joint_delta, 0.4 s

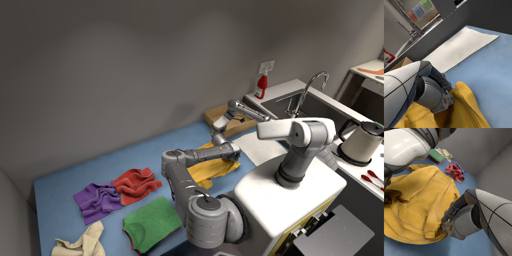R joints 45 45 -36 70 100 -78 -74, 676 -289 80, 0 10 -99, -1 99 10, 0, tips 18 48 132, 25 61 135, 6 58 134, -11 55 131. L joints 68 3 -88 79 64 -36 4, 500 -287 44, 0 -6 -100, -1 100 -6, 0, tips 18 -47 132, 24 -63 135, 7 -62 135, -11 -59 132. Torso joints 796. Base. Camera -120 446 1081, 63 -42 -66, -52 -85 5

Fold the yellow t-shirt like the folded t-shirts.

R514493503486505492501500t502522489i498484494m500494497r500500500 L498541521576466488540500t502481492i498513495m500505498r500501499 B500500500
